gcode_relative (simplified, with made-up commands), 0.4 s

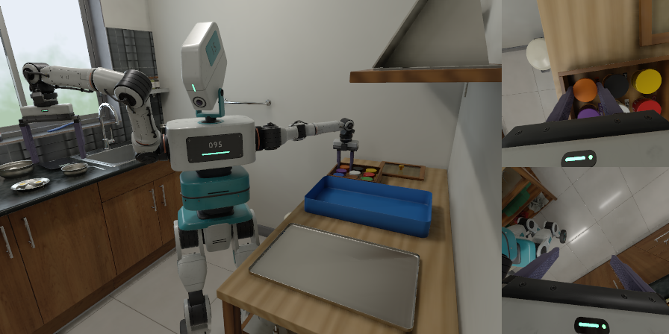R 138 -507 359, 0 0 -100, 0 -100 0, 128. L -225 780 49, -9 9 -99, 71 70 0, 55. Base. Camera 1190 -136 614, -92 23 -32, 26 97 -3

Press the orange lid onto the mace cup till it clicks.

T2 G91 G1 X-0.1 Y0.0 Z10.8 A0.0 B0.0 C0.0 S46.1
